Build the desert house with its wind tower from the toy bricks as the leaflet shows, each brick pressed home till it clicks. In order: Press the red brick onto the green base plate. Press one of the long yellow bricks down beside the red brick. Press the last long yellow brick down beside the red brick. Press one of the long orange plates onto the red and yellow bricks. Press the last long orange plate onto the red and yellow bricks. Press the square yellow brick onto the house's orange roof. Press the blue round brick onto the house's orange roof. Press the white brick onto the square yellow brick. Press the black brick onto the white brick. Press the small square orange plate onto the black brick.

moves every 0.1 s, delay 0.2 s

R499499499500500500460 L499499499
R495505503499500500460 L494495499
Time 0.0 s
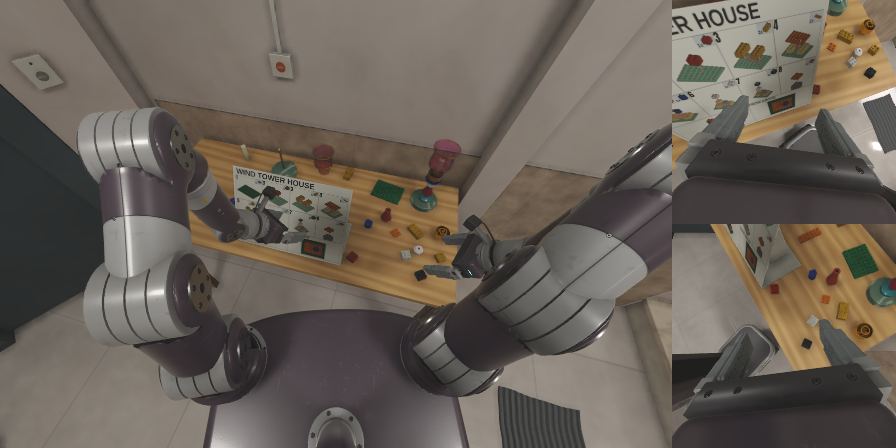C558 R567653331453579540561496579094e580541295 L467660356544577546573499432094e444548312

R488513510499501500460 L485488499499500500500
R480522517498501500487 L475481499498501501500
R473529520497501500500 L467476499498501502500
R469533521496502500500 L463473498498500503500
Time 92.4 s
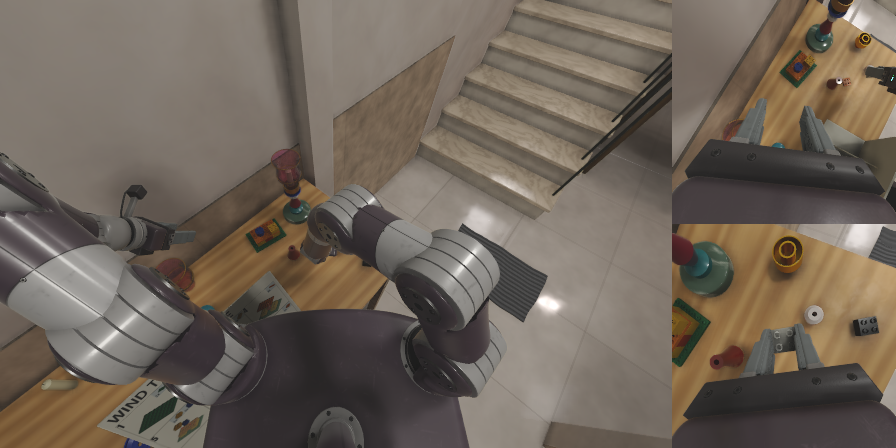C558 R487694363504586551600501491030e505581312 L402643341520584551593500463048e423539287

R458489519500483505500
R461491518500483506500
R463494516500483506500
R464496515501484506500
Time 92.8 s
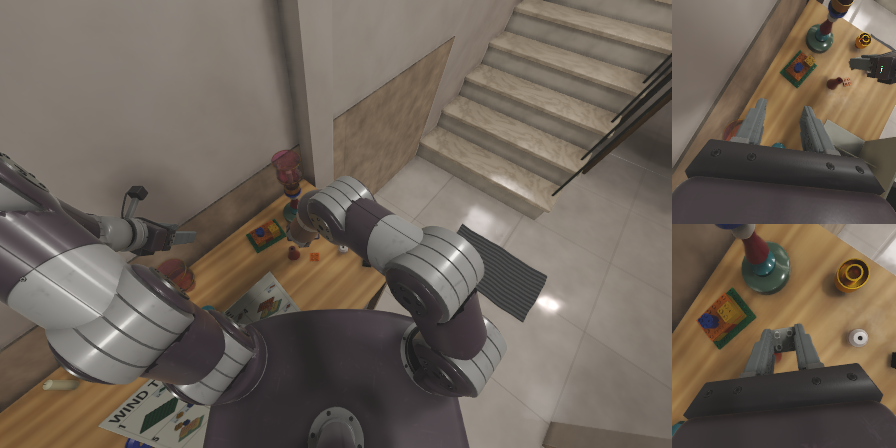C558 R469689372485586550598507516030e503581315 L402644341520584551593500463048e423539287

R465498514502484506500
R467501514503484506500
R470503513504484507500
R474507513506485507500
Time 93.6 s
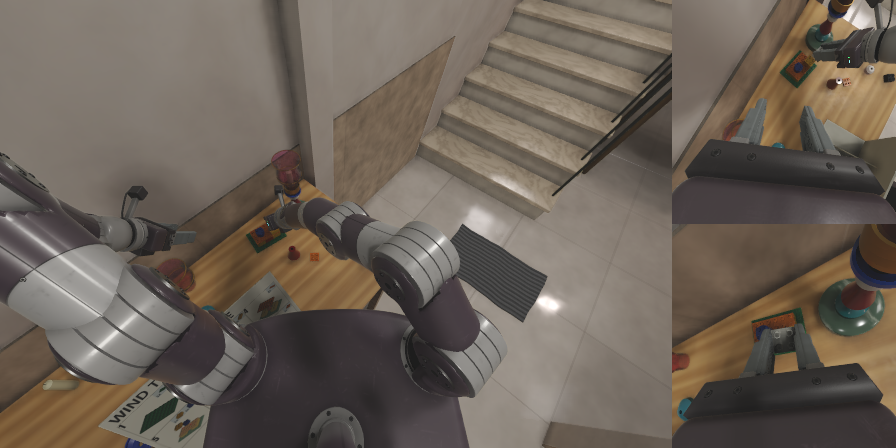C558 R443694384452575544580517558030e506605317 L402644341520584551593500463048e423539287

R502505499
hold
R502501499
hold
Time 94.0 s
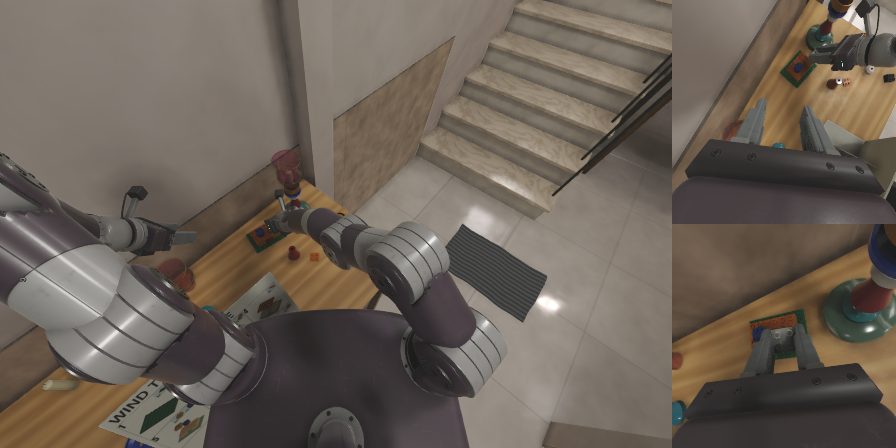C558 R443697384450574545579517559030e507610317 L402644341520584551593500463048e423539287

hold
hold
hold
Re497494504
R501498499
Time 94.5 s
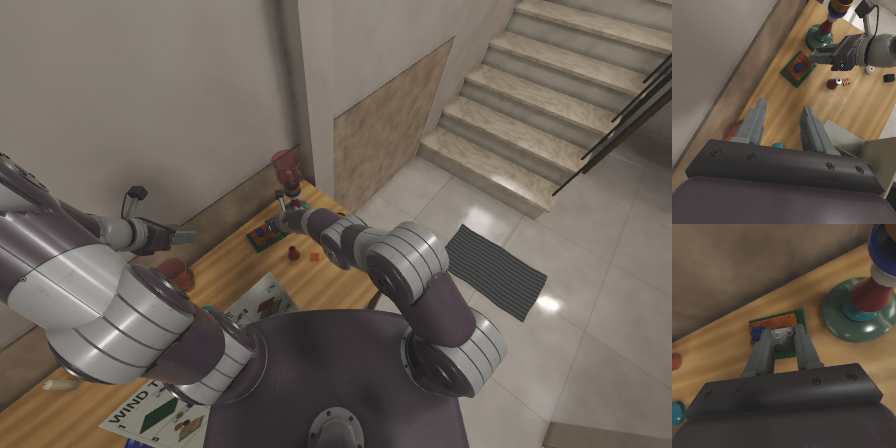C558 R443698384450574545579517558030e507611317 L402644341520584551593500463048e423539287

Re496494504
hold
hold
hold
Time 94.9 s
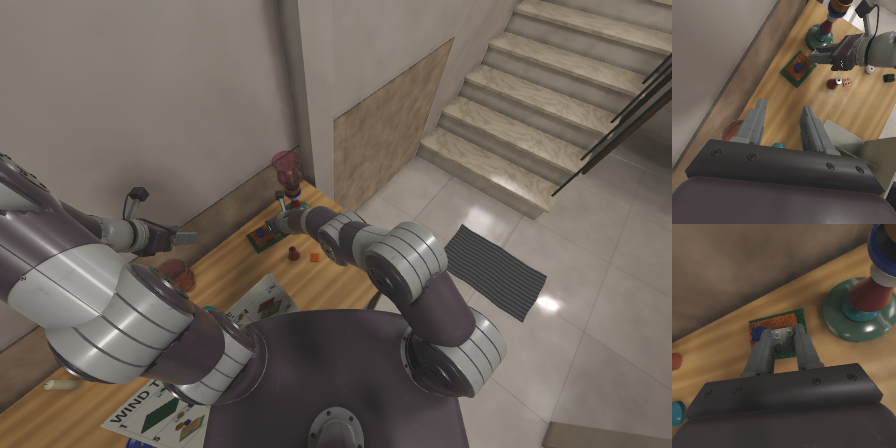C558 R443699384451575545579517558030e505609318 L402645341520584551593500463048e422539288

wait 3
R500502500
R500504500501499500500
R500504500
R500503499
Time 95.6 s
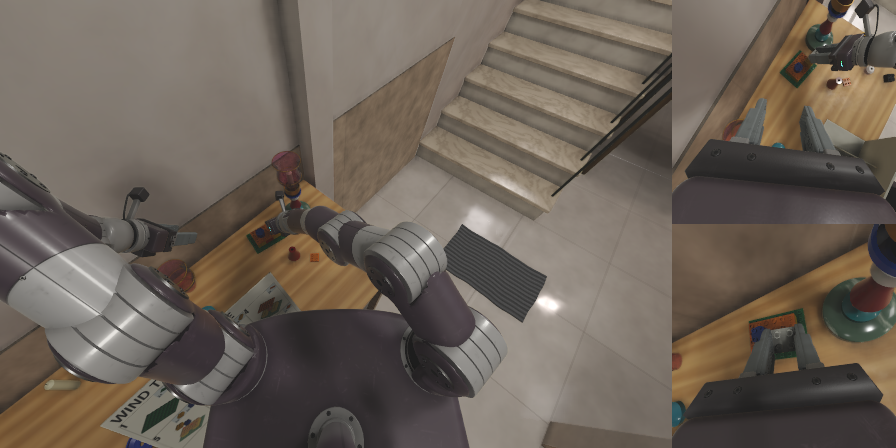C558 R443699385451574545579517559030e505611318 L402645341520584551593500463048e422539288

R498501499
R497502499500500499500
R498502500499500493500
R498502500498500487500
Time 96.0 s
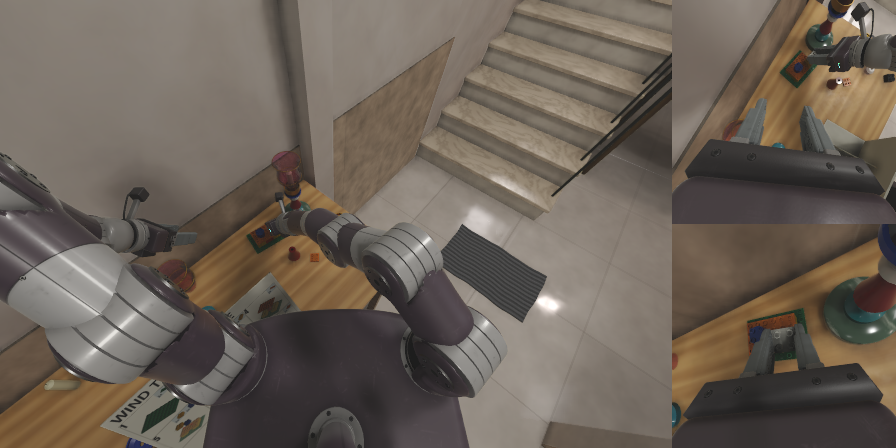C558 R442701385451574545579517559030e504612319 L402645341520584551593500463048e422539288

R499503500498500485500
R501503499498500486500
R503507497498500489500e489503501 Le502503498
R502511497e497515497
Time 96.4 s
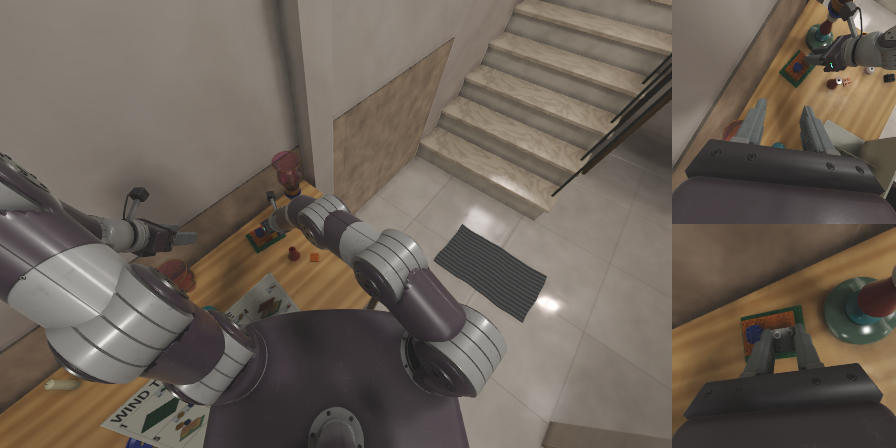C558 R440703386463582543581505559030e492602327 L402645341520584551593500463048e422539288

R503512497e500515500
R503512498e501513500
R503507498e500506500
R503502498e500500499
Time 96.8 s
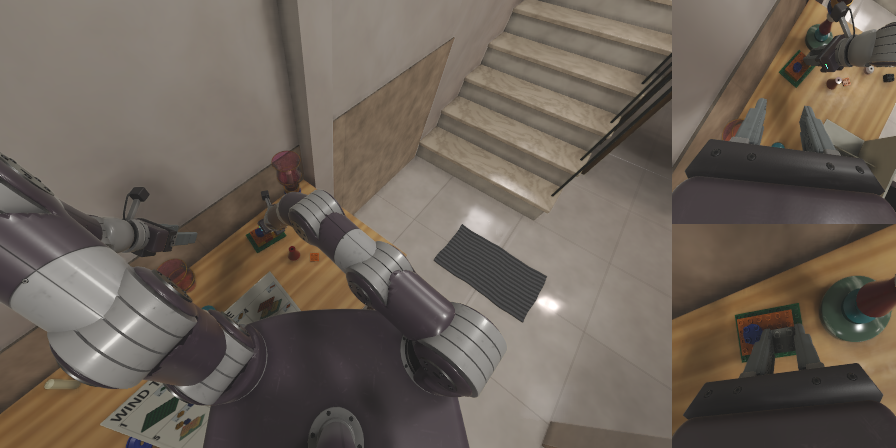C557 R440703386469585542581500559030e491603327 L402644341520584551593500463048e423540288

R503501498499500499500e500500499
Re500502500 Le499498501
hold
R502501499
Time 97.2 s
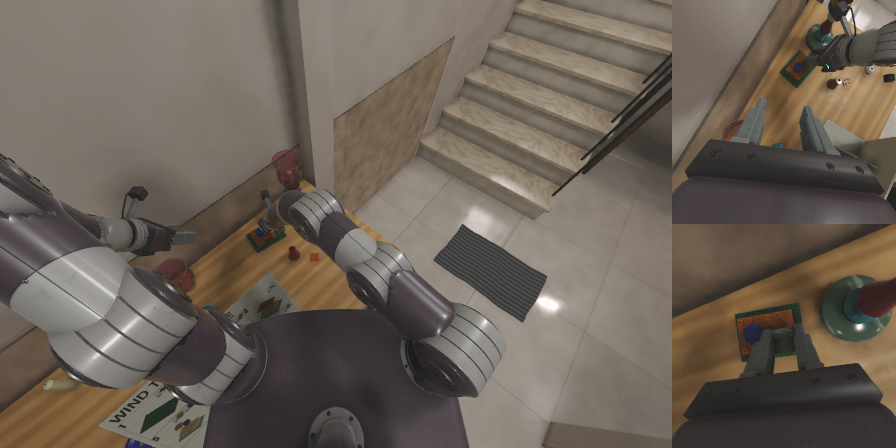C558 R441702385469586541581500559030e492601326 L402644341520584551593500463048e424539287

hold
hold
R502501499500500499521
hold
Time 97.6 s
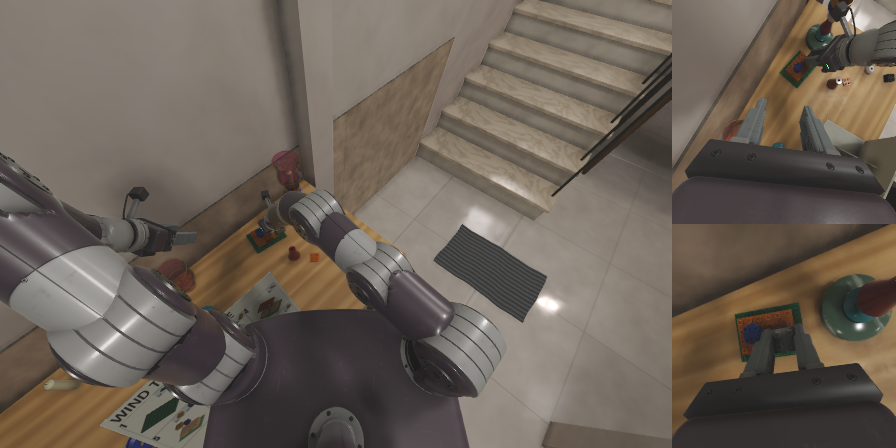C558 R441703385469586541581500559030e491602326 L402645341520584551593500463048e423540288

hold
hold
hold
hold
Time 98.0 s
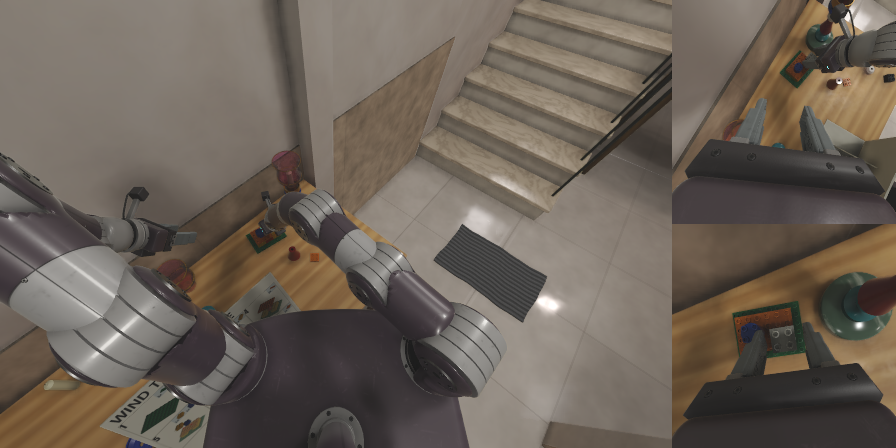C558 R441704384470586541581500559051e492603326 L402645341520584551593500463048e423540287

hold
hold
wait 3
R501485499
R504473499500499500500
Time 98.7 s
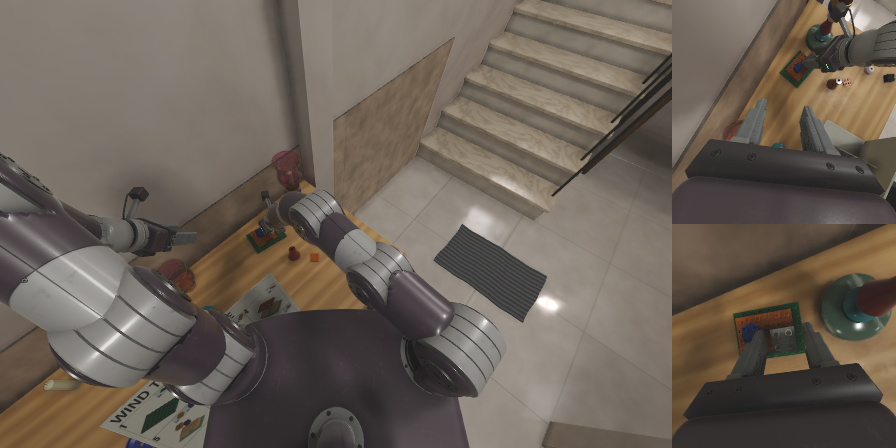C558 R441703385470586541581500559051e491603326 L402645341520584551593500463048e423540287

R516474496501495500500
R528480493502491500500
R536488489502489500500
R541498485502488500500
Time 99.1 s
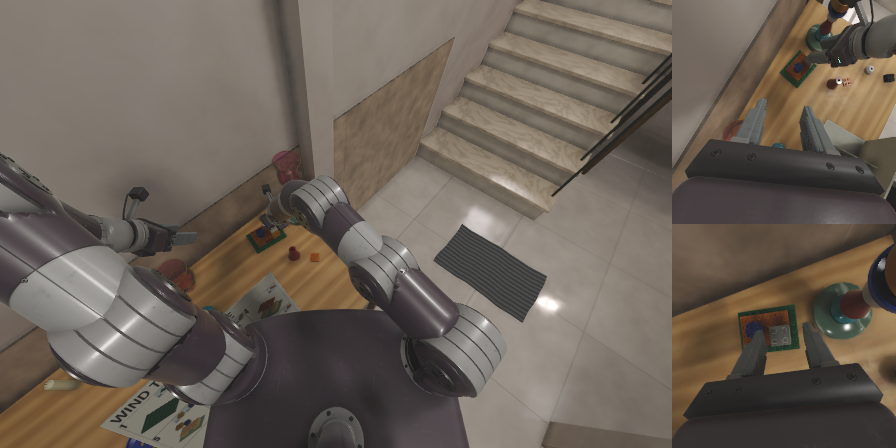C558 R447693384467586540576499565051e495589328 L403645341520584551593500463048e423540287

R545505483502488500500
R547507483500488500500
R548509483499488501500
R549510482499488501500
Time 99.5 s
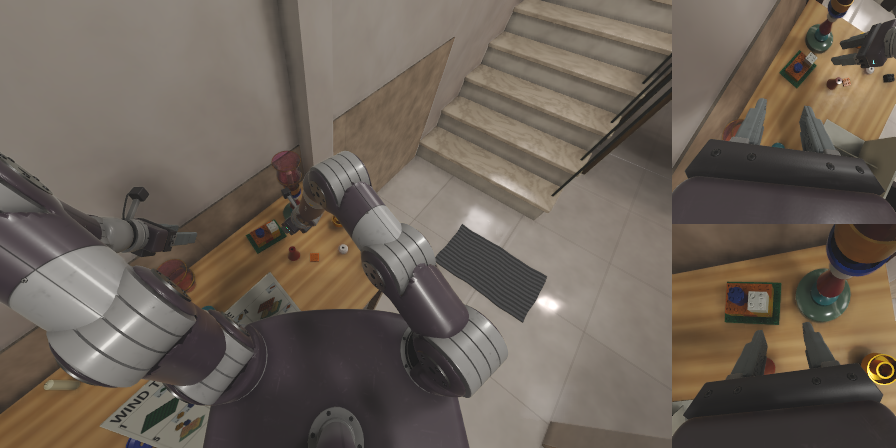C558 R466694378460585535563498578051e505582333 L402645341520584551593500463048e423540287

R549510481499488501500
R549509481499489502500
R548509481499489502500
R547509480499489501500
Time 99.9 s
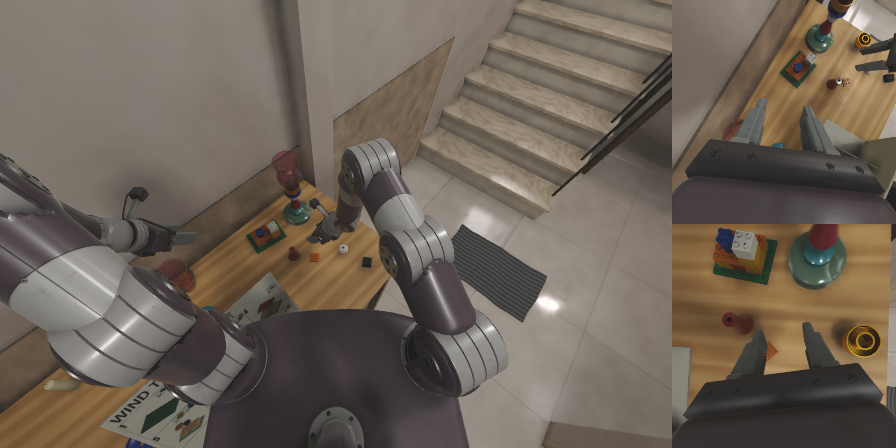C558 R487698370453584526548500588051e520582340 L402645341520584551593500463048e423540287

R547509480499490501500
R547509480500490501500
R547509479500490501500
R547509479500490501500
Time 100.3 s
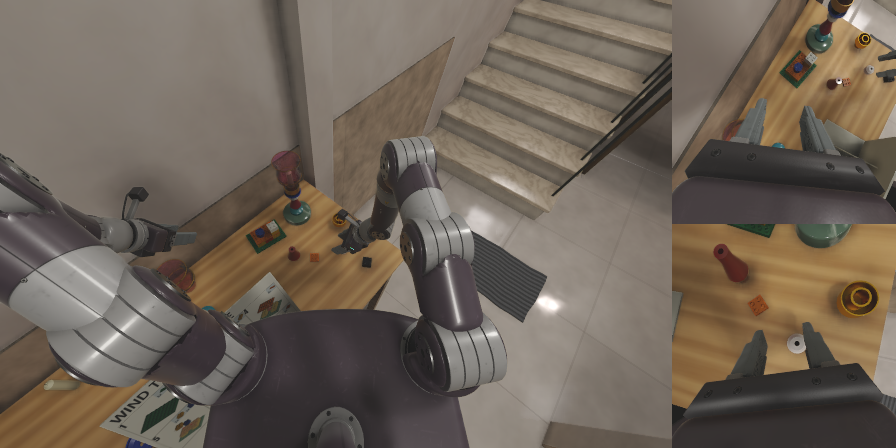C558 R507702362447583518533501594051e539585345 L402645341520584551593500463048e423540287

R543508479501491501500
R533506483501493500500
R522504488500495500500
R511502494
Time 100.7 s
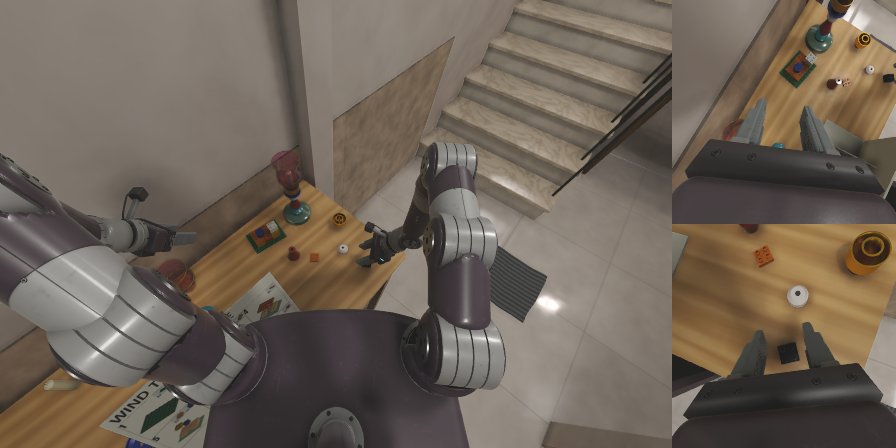C558 R525706353444582512520500598051e557589345 L402645341520584551593500463048e422540287

R503501498
hold
hold
hold
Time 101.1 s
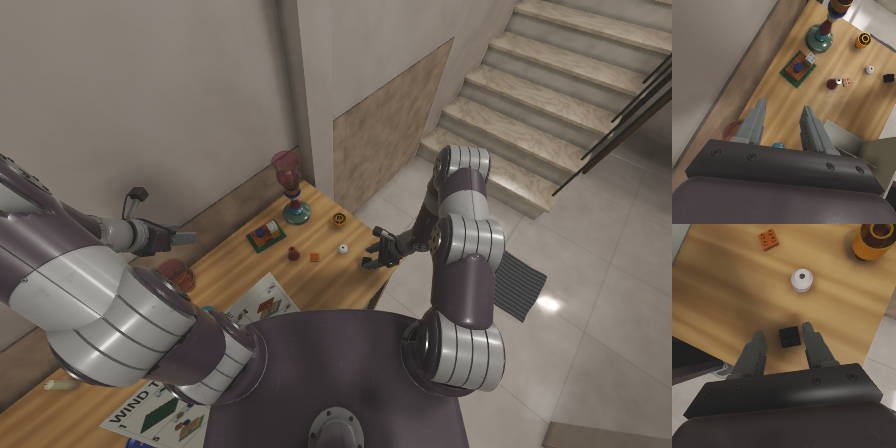C558 R528707352444582510518500598051e561590345 L402645341520584551593500463048e423540287

hold
R500499500
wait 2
R498508502501498500500
R497516504501496500500
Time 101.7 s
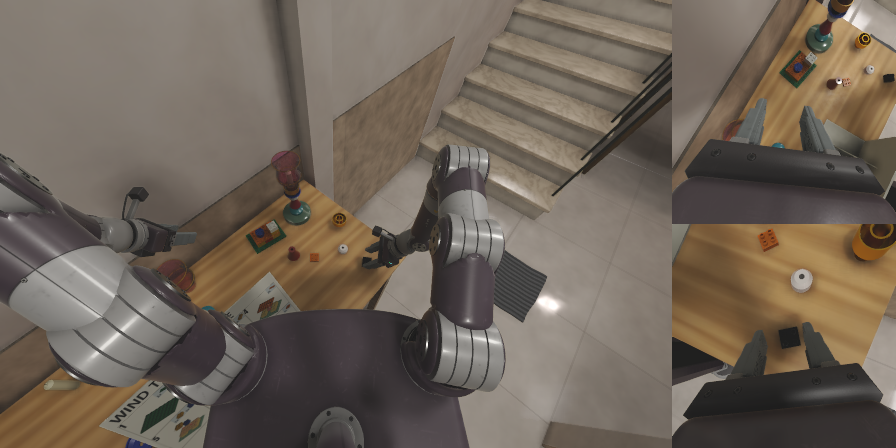C558 R528707352444582510518500598051e560589345 L402645341520584551593500463048e423540287

R498518503
R499516501500499500500
R500509499
R501503499
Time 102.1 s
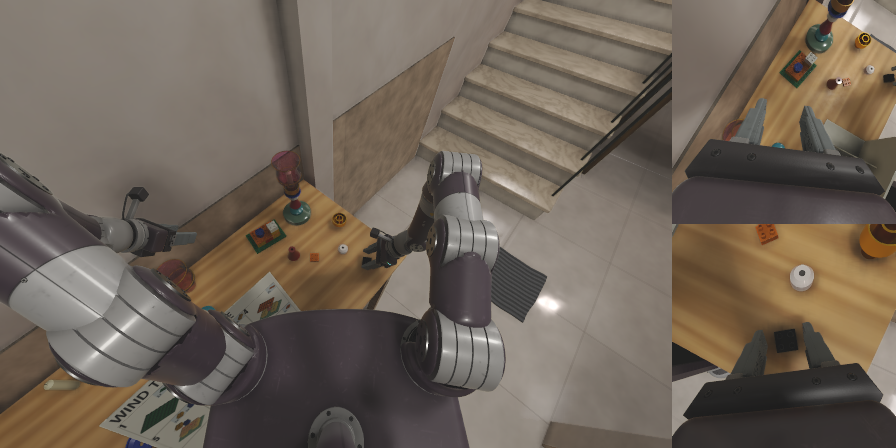C558 R527713353443582508515500599051e559597346 L402645341520584551593500463048e423540287

R501501499
hold
hold
hold
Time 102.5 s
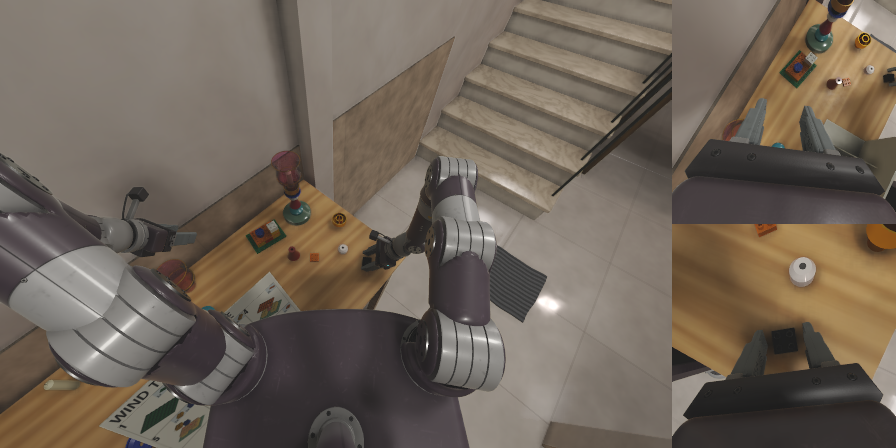C558 R527716354444582508515500599051e559598346 L402645341520584551593500463048e423540287

R500499499500500500466
hold
hold
hold
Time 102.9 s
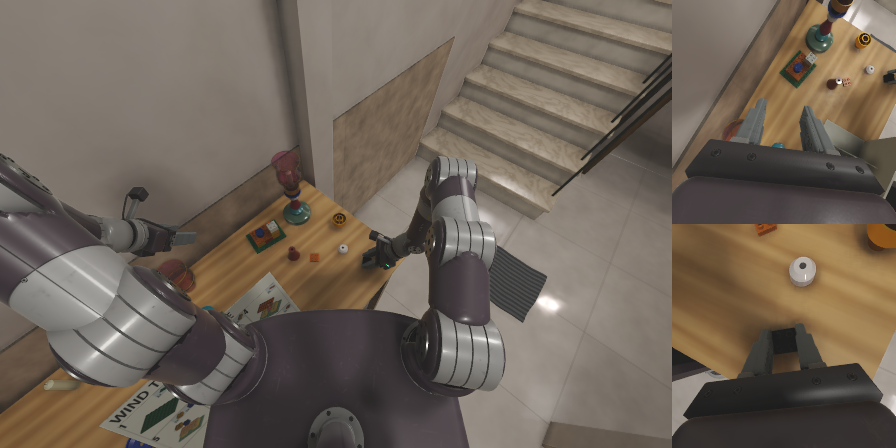C558 R527716353444582508515500599030e559598346 L402645341520584551593500463048e423540287

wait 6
R500487499
R497474500500501500500
R486469506499504499500
R475469513499508498500
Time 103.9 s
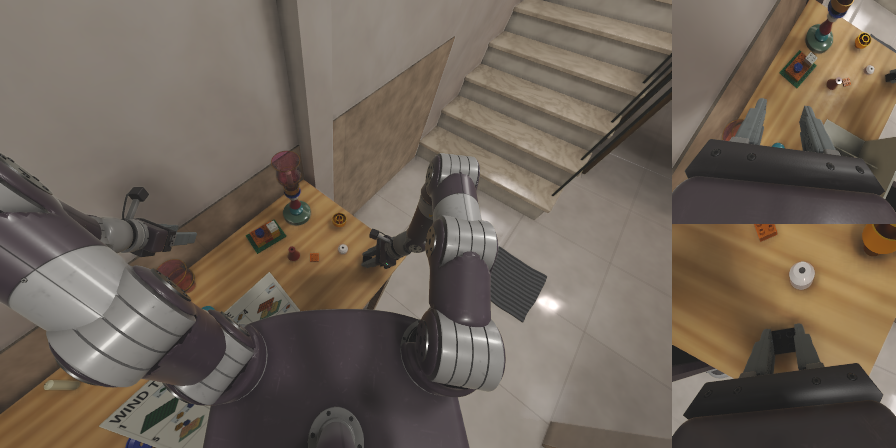C558 R526710354444582509516500599030e558593346 L402645341520584551593500463048e422540287

R465475519499510497500
R460483521500510497500
R457487522501510497500
R457489522502510497500
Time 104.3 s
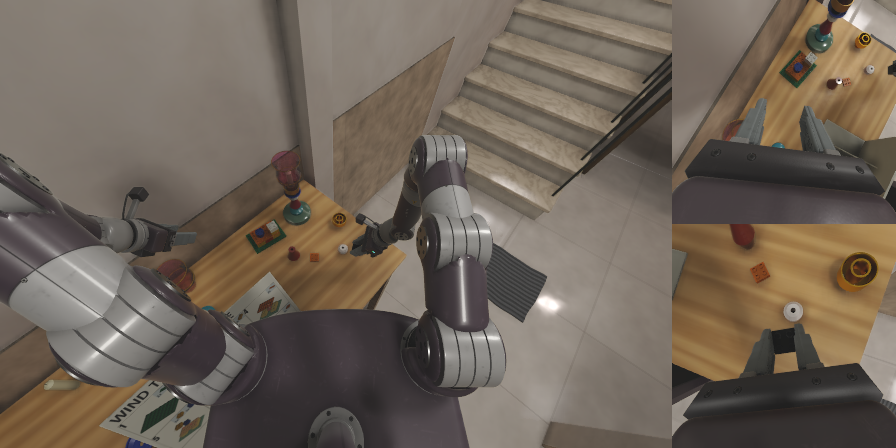C558 R512699362449585515529500596030e542581344 L402645341520584551593500463048e423540287

R458490521502510497500
R457491520502510497500
R456491519503511497500
R455490517503511497500
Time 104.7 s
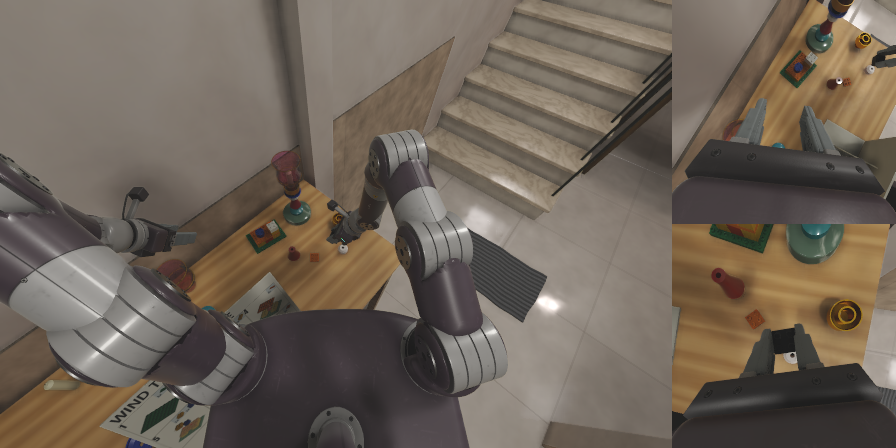C558 R492695371457587524543496590030e523578339 L402645341520584551593500463048e423540287

R456490517503510497500
R458491516502510497500
R469494510502508497500
R480495506502505498500
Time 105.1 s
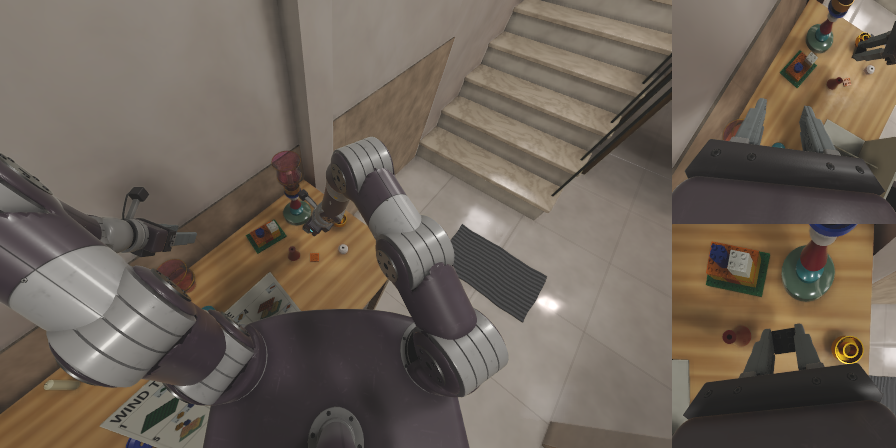C558 R472692379466588533557491582030e508578333 L402645341520584551593500463048e423540287

R486496505501504499500
R487496504501504499500
R485496504501503499500
R482496504501504499500
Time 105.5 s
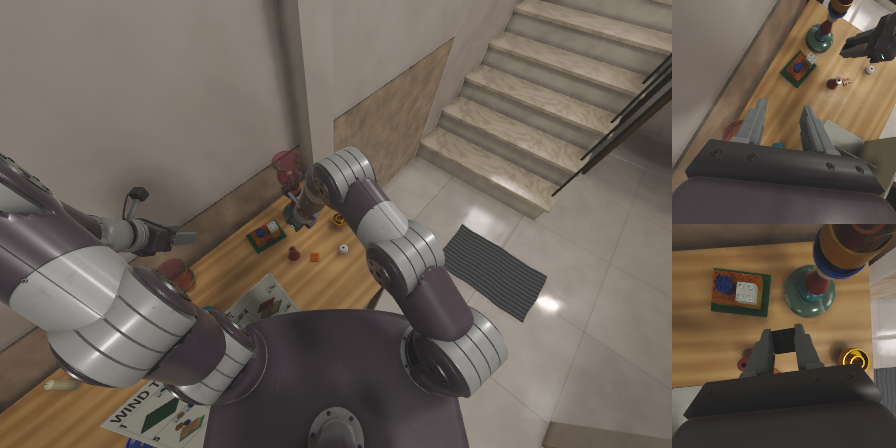C558 R464690382471588537563489577030e503580330 L402645341520584551593500463048e423540287

R472495505501508498500
R461493506502511497500
R456495506502513496500
R458501504501513497500
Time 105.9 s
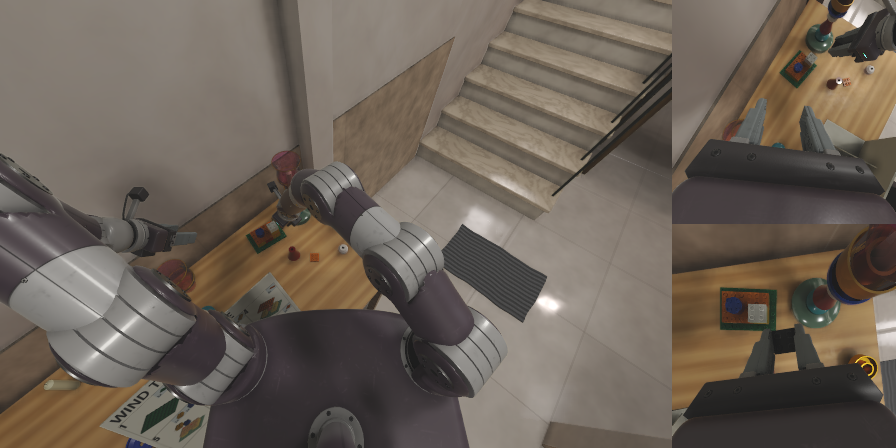C558 R451689384478589540571486569030e496587324 L402645341520584551593500463048e423540287

R472509501501509499500
R489515499
R498511500500501500500
R501505499500500500500
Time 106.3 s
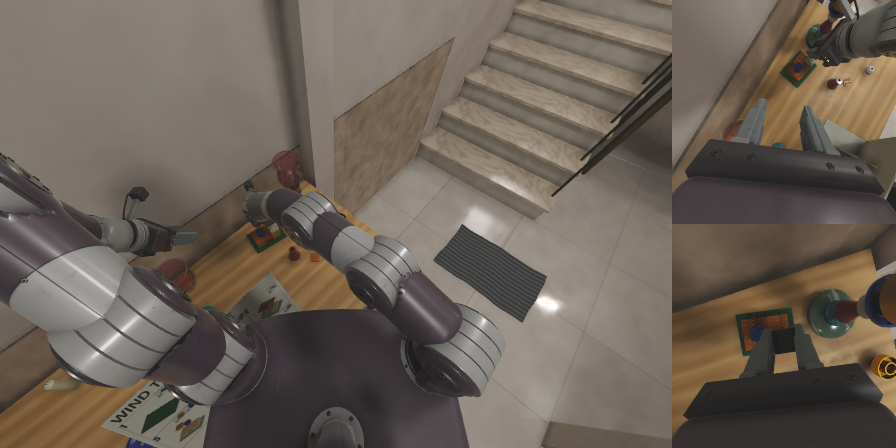C558 R439692385487589543579483559030e489601321 L403645341520584551593500463048e424540287

hold
hold
hold
hold
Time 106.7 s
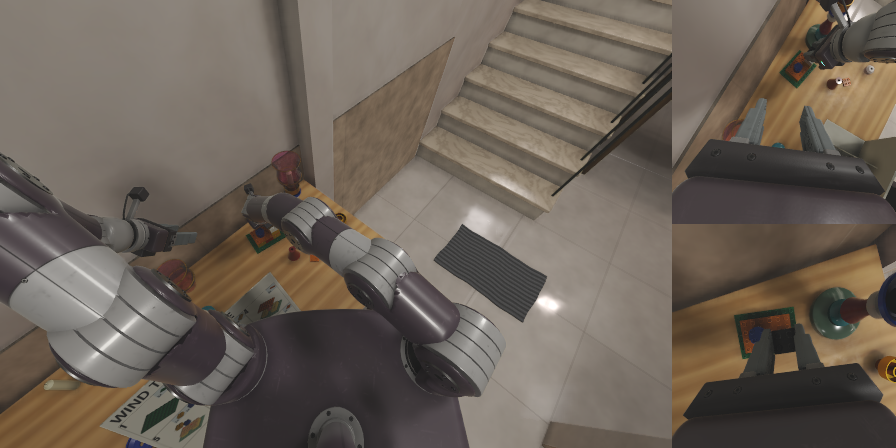C558 R438694385487589543579483559030e489603321 L402645341520584551593500463048e423540287

hold
hold
hold
R502498499
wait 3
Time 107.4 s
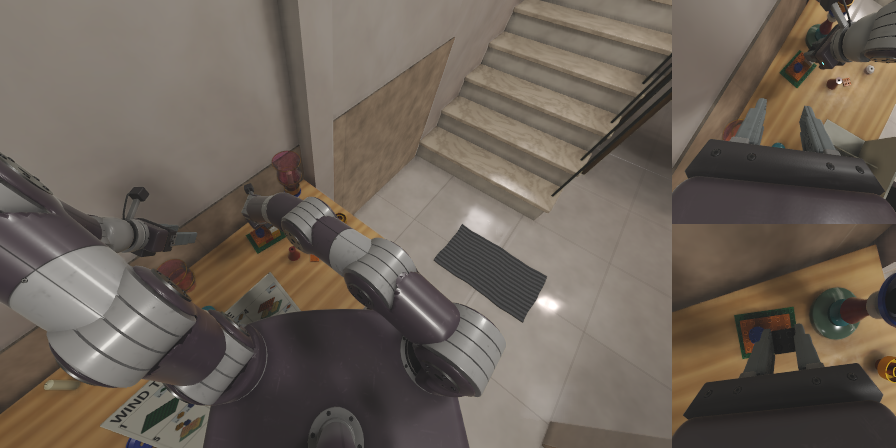C558 R439694385487589543579483559030e489602321 L402645341520584551593500463048e423540287

R501502500
R501505500
R502505499500500501500
R503503499
R504502499
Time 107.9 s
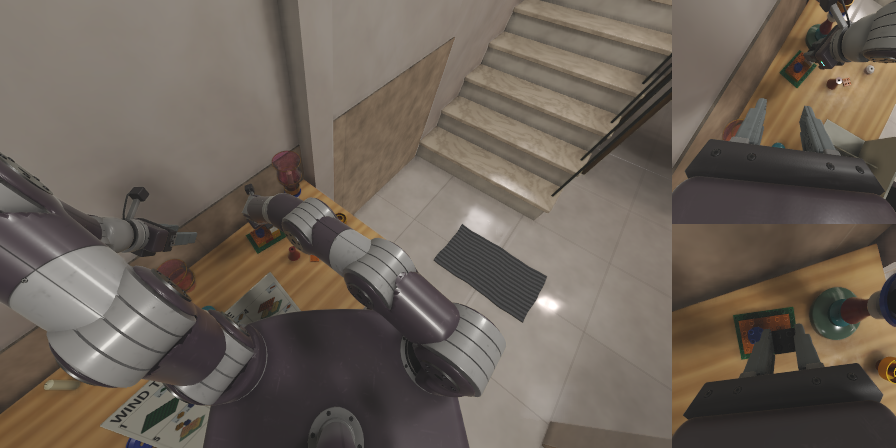C558 R439695385487589543579483559030e489604321 L402645341520584551593500463048e423540287

R505502498500500501500
R504501499501500506500
R504501499502500512500
R504502499502500515500
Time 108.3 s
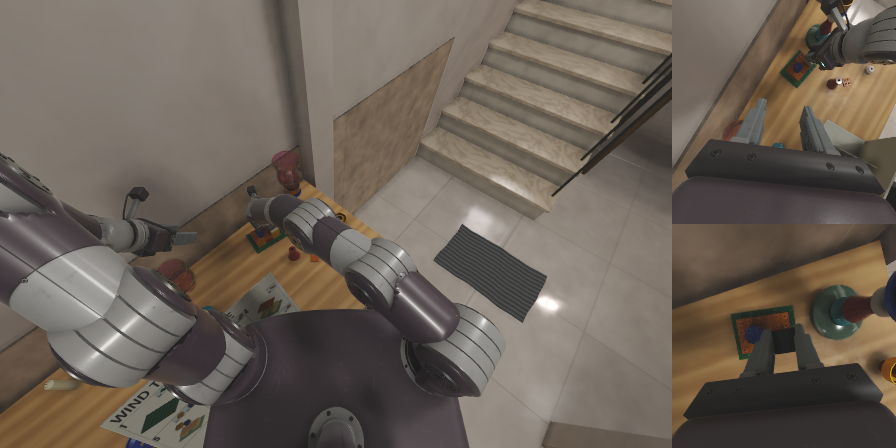C558 R440697385484589543579485559030e490602322 L402645341520584551593500463048e423540287

R503503498501500514500
R502507498500500508500
R501512497
R500513498
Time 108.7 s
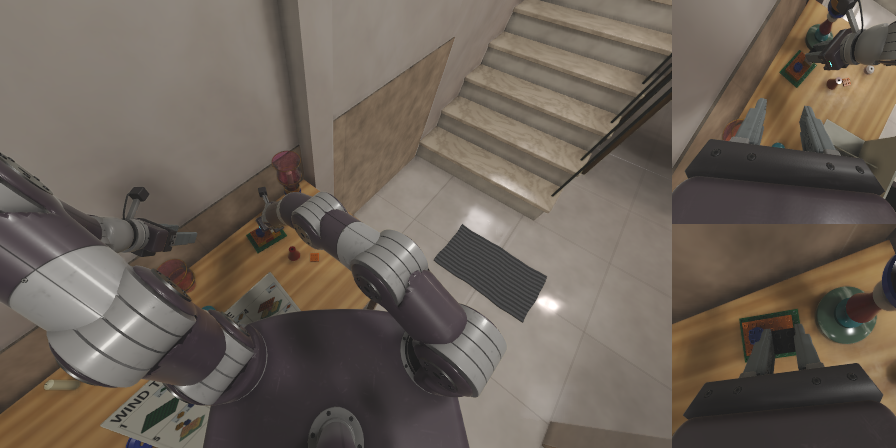C558 R440697386467582546581500559030e495601323 L402645341520584551593500463048e423540287

hold
R502507498
R502503498
R502501498
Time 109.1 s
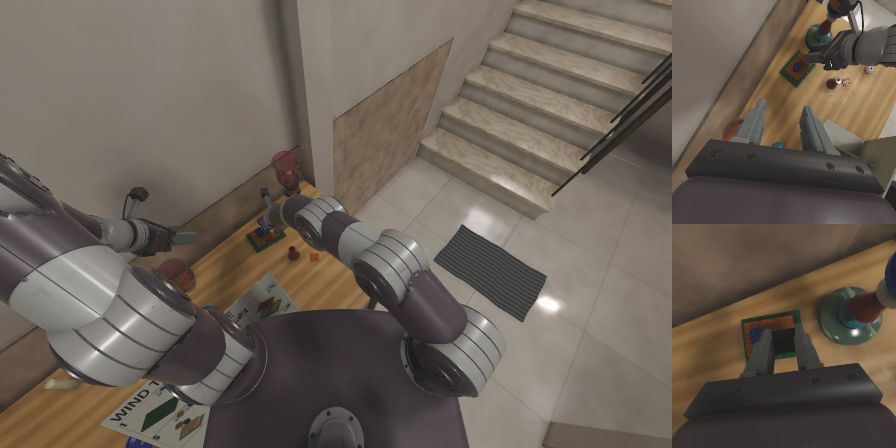C557 R440698386466582546581500559030e494602323 L402645341520584551593500463048e422540288

hold
hold
R502501498500501500522
R502501498
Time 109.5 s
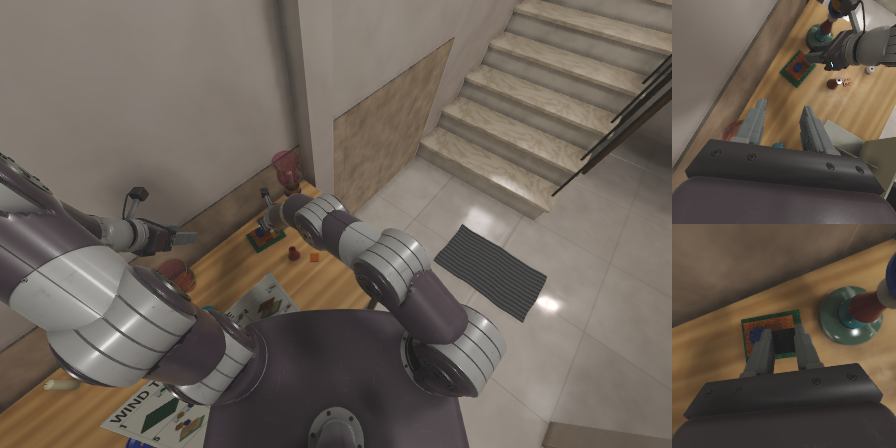C558 R440698385466582546581500559030e495601323 L402645341520584551593500463048e423540287

R501499499500500500500
hold
hold
hold
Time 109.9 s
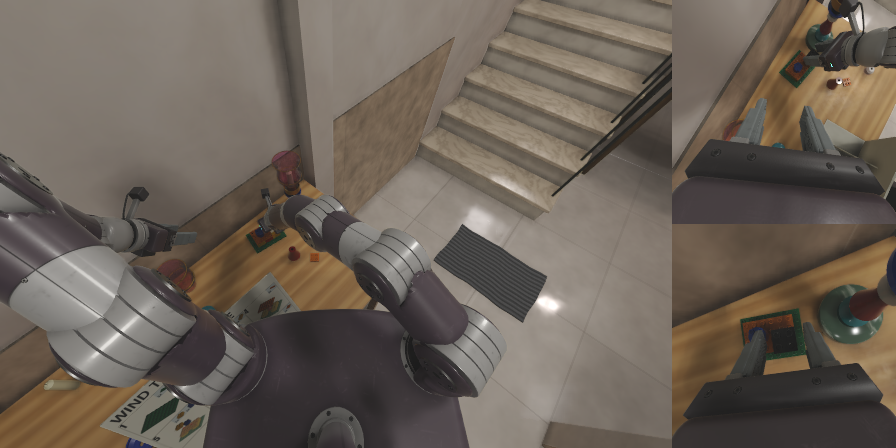C558 R441698385466582546581500559052e495602322 L402645341520584551593500463048e423540287

R501486499
R503475499500498500500
R511475498501493499500
R521482497502488499500
